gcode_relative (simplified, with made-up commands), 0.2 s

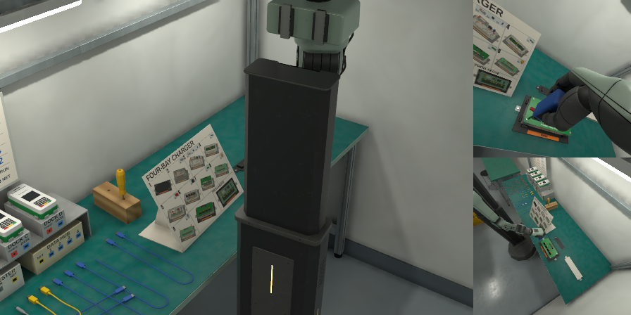R 442 279 231, 0 -1 -100, 32 95 -1, 35, tips 19 29 148, 30 83 150, 7 83 150, -14 52 67. Base. Camera -1446 -547 1428, 75 39 -53, 47 -88 0

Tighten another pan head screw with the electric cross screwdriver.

G91 G1 X0.1 Y0.2 Z-0.8 A0.0 B0.0 C0.0 S19.9
